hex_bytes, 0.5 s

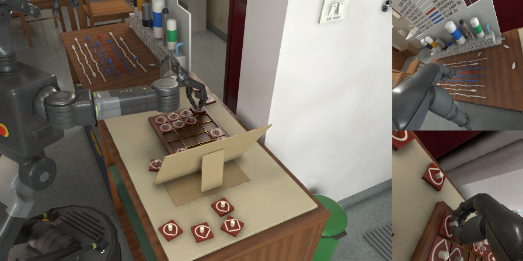R 15 864 1296, 14 91 -39, 95 -1 30, 5, tips 15 37 123, 24 57 125, 6 57 125, -10 43 56, -22 42 51. L -538 512 1483, 0 100 0, -52 0 -86, 96, tips 15 12 123, 21 -106 124, 4 -106 125, -13 -107 122, -28 -104 102. Base. Camera 926, 1 61 79, 100 -1 0

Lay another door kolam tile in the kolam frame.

8077DD87973393886AFFF8008008008008008008008008008008008008008008008008057FE800800800000800800800800800800800800800800800800800800800800800800
